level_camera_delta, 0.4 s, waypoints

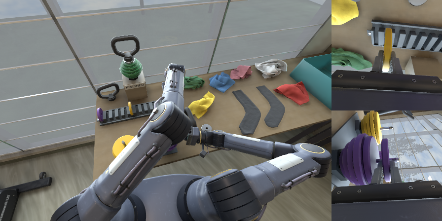R 31 629 318, -100 1 9, -1 -100 0, 14. L 32 603 571, -5 95 32, -97 3 -25, 14. Base. Camera 756, 0 80 60, 100 0 0

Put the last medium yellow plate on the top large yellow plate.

R499497500500500502486 L446468424507503461486 B500500500
